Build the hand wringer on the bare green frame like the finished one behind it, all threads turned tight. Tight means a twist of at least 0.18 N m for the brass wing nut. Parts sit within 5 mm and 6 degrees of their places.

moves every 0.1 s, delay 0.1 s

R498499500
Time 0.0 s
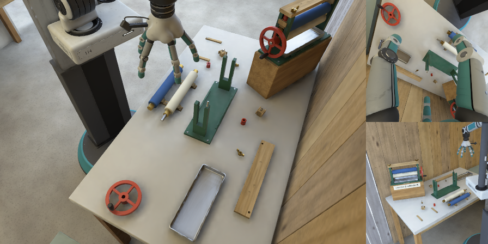C554 R487623399500600500574500568158t500410647i585472647m553573647r447573647l415472647e413531463

Ri502499499l498499499
Ri510497495l490497495
Ri519494489l481494489
Ri518494489l482494489
Ri516495489l484495489
Ri512496490l488496490
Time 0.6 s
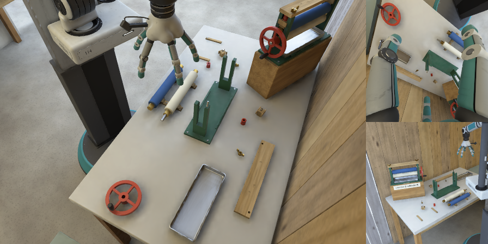C554 R487623399500600500574500568158t500410647i604466636m553573647r447573647l396466636e413531463

hold
Ri505499496l495499496
Ri502500499l498500499
B501497505
B504488517
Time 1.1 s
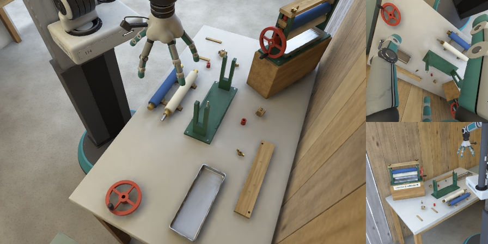C554 R487623399500600500573500568158t500410647i613464629m553573647r447573647l387464629e413531463

B509477534
B514466549
Ri500499500l500499500 B517459561
B519455567
B520455568
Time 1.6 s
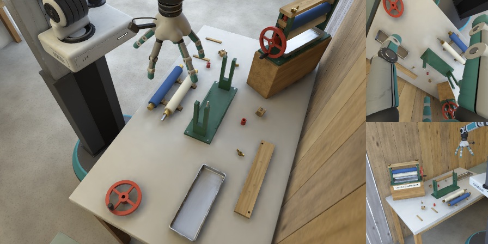C554 R493623400500600500560500580158t500410647i613463629m553573647r447573647l387463629e409531450

B519457565
B516463557
B512472544
B507482528
hold
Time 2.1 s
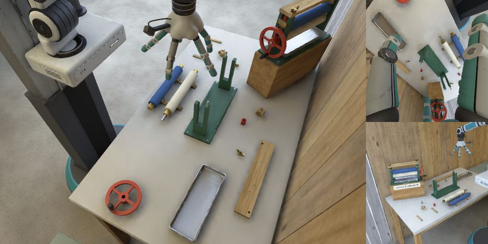C554 R500624402500600500544500590158t500410647i613463629m553573647r447573647l387463629e409531436

hold
hold
hold
hold
hold
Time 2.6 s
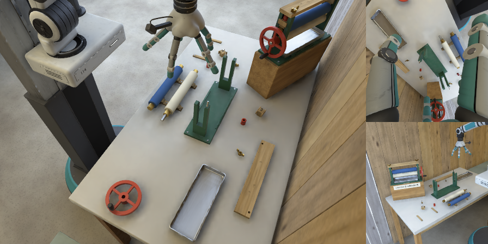C554 R501623404500600500544500590158t500410647i613463629m553573647r447573647l387463629e409531436

hold
hold
R499501498500501500500
R500510491500505500500t500504500m498497500r502497500
R502521482500511500500t500507500m496494500r504494500
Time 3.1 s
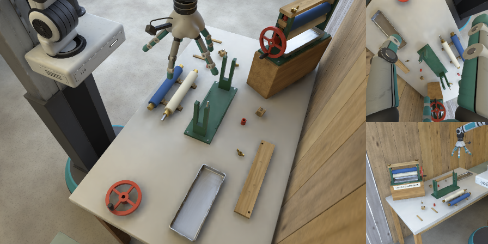C554 R501625402500600500546500589158t500411647i613463629m552572647r448572647l387463629e410531435

R504533472500517500500t500510500m494492500r506492500
R506541465500521500500t500511500m494491500r506491500
R507546462500523500500t500509500m494491500r506491500
R507547461500524499500t500507500m498497500r502497500
R506547461499524499500t500504500m498497500r502497500
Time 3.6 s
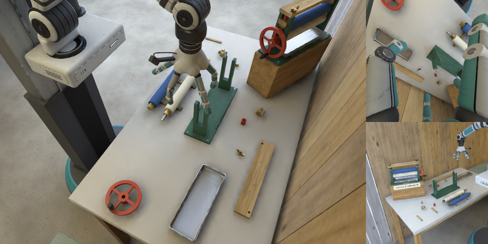C554 R505647385499600501576500565133t500426647i613463629m544560647r456560647l387463629e425537425

R506546461499524499500t500497500m498498500r502498500
R507546462499524500500t500507502i498501502m492489501r508489501l502501502
R507546462499523500500t500498500i500501500m499499500r501499500l500501500
R507547461499523499500t500502499
R506547461499524499500i501500499m503504499l499500499
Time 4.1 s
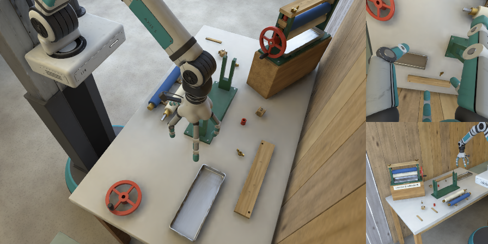C554 R509672364499600500596500527125t500427647i612464630m541556647r459556647l388464630e440551410

R506546462500524500500
R507546462500524500500
R507546462499524499500
R507546462499523499500
R507545462499523499500
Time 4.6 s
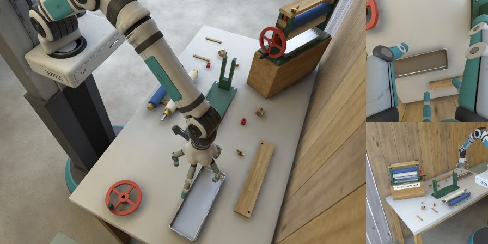C554 R514697343499600501599501483128t500428646i613464629m542558647r458558647l387464629e451572394

R507544464499522500500
R506537470499519500500
R504527478499514499500
R502514488499508499500
hold
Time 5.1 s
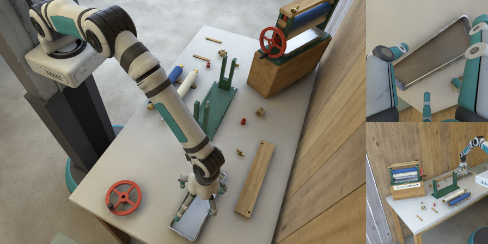C554 R516715329499600501589501454128t500428646i613464629m542558647r458558647l387464629e455593385

hold
hold
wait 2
R499498500
R499497501
R499498501
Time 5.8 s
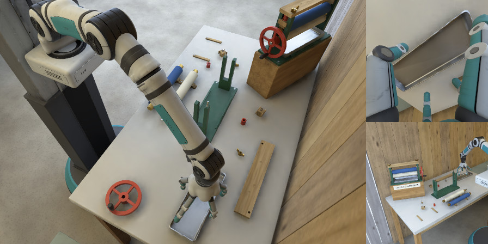C554 R517715329500600500589500454128t500428646i613464629m542558647r458558647l387464629e455592385

hold
hold
R499511500t500502500m498498500r501498500
R499524501500501500500t500506500
R499529501t500504500m499499500r500500499
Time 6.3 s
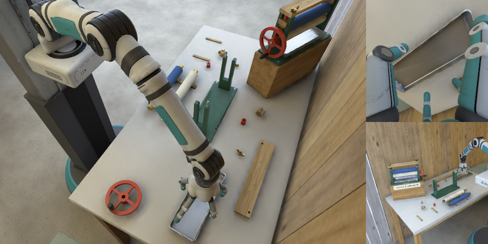C554 R517720330500600500589500454125t500430646i613464629m541557647r458557647l387464629e456596384

R499523501t500503500m498497500r502498500
R499512500500500499500t500499500m499498500r501499500
Rt500505501i497501502m496494501r504495501l503501503
R499499500t500500501i500500499m499499500r502498500l500500499
Rt500501500i501500500m499498500l500499500
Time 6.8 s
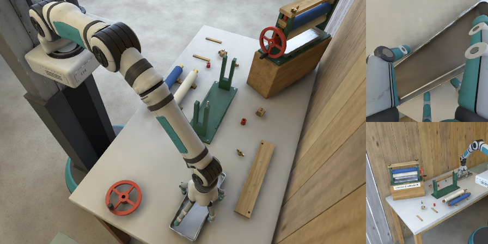C554 R517726329500600500588500453116t500435647i610464631m538553647r461554647l389464631e457601383

Rt500504500i499500501m497496500r503496500l502500501
Rt500511499i497501503m494491500r506492500l506502505
Rt500499500i501500500m499500500r500499500l499500499
Ri502499498m500501500r500500499
Rt500503500i501499499m498496500r502497500l497499498
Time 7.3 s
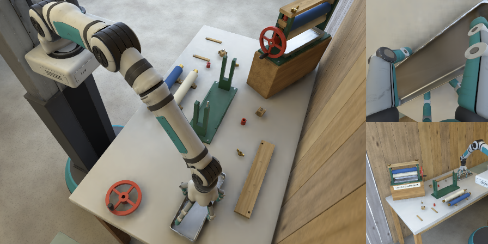C554 R517726330500600500588500453111t500435647i612464630m536551647r463551647l389464631e457601383

Rt500510499i495501505m494491499r506492499l505502504
Rt500516499i494502505m492488499r508489500l506502505
Ri494502505r507490499l506502505
Rt500516499i494502505m492488499r507488499l506502505
Ri494502505l506502505
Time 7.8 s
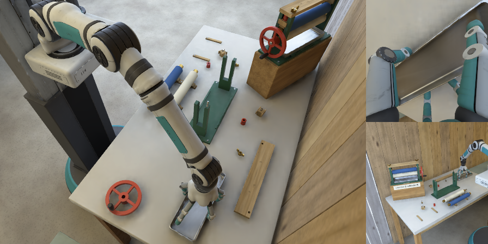C554 R517726330500600500588500453105t500438647i606466635m534549647r466549647l394466635e457601383

Ri494502504l506502504
Ri494502504l506502504
R500497501i495502503m494488499l506502504
R502487503i493502504l507502504
R506478508
